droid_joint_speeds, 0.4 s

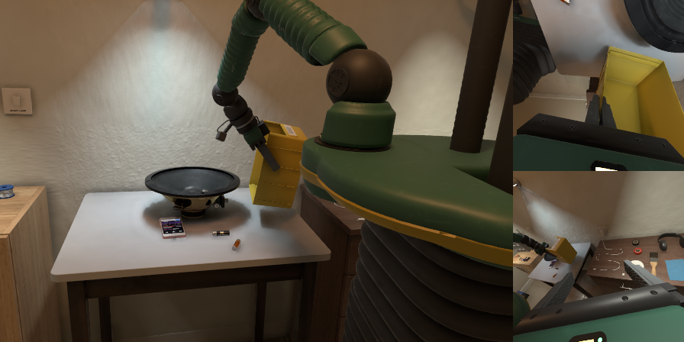R joints 65 12 -8 120 54 83 55, 347 -394 453, 66 53 -53, 53 -83 -16, 110. L joints 30 54 6 89 38 55 36, 529 249 196, 10 -59 -80, 99 2 11, 3. Torso joints 737. Base. Camera -613 453 513, 95 -12 -28, -11 -99 5

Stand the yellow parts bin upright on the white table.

[0.00, 0.00, 0.00, 0.00, 0.00, 0.00, 0.00, 0.00, -0.07, -0.44, 0.00, 0.27, -0.20, -0.22, -0.30, 1.00, 0.000, 0.000, 0.000, 0.000]
